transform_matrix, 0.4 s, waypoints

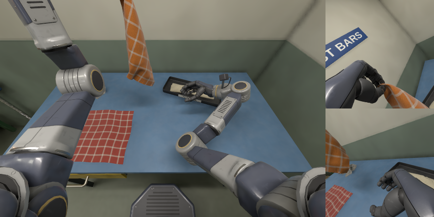R 543 -112 1012, -16 83 -53, 98 19 0, 50, tips 15 14 124, 21 79 125, 4 80 125, -12 81 122, -28 82 109. L 587 114 1409, 44 -33 -83, -58 61 -55, 0, tips 15 -42 123, 20 -56 125, 4 -54 125, -12 -50 122, -28 -51 109. Base. Head 0 52. Camera 110 0 1460, 61 0 -79, 0 -100 0
right matrix: -0.100 0.981 -0.164 0.543 0.518 0.192 0.834 -0.112 0.850 -0.001 -0.527 1.012; gripper: 0.050; thumb: 0.015 0.014 0.124; index: 0.021 0.079 0.125; middle: 0.004 0.080 0.125; ring: -0.012 0.081 0.122; little: -0.028 0.082 0.109
left matrix: -0.687 -0.575 0.444 0.587 -0.722 0.608 -0.330 0.114 -0.080 -0.547 -0.833 1.409; gripper: 0.000; thumb: 0.015 -0.042 0.123; index: 0.020 -0.056 0.125; middle: 0.004 -0.054 0.125; ring: -0.012 -0.050 0.122; little: -0.028 -0.051 0.109
base: 0.000 0.000 0.000
head: 0.000 0.908

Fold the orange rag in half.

right matrix: -0.101 0.981 -0.163 0.543 0.517 0.192 0.834 -0.112 0.850 0.000 -0.527 1.012; index: 0.021 0.080 0.125; middle: 0.004 0.079 0.125
left matrix: -0.835 -0.407 0.371 0.564 -0.545 0.706 -0.452 0.071 -0.078 -0.580 -0.811 1.412; thumb: 0.017 -0.053 0.118; index: 0.020 -0.047 0.122; middle: 0.005 -0.051 0.124
